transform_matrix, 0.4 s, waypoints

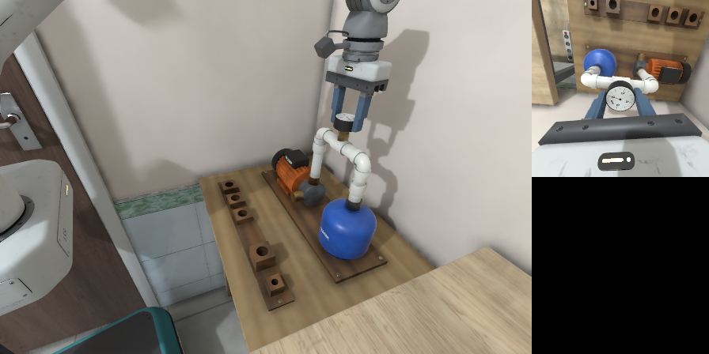R 725 -169 319, 0 0 -100, -1 100 0, 49. Base. Camera 312 -488 514, 45 69 -57, 84 -54 1
matrix: -1.000 -0.006 0.004 0.725 -0.006 1.000 -0.002 -0.169 -0.004 -0.002 -1.000 0.319; gripper: 0.049
base: 0.000 0.000 0.000

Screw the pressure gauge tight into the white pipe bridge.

matrix: -1.000 -0.009 0.013 0.725 -0.009 1.000 -0.009 -0.169 -0.013 -0.009 -1.000 0.318; gripper: 0.064
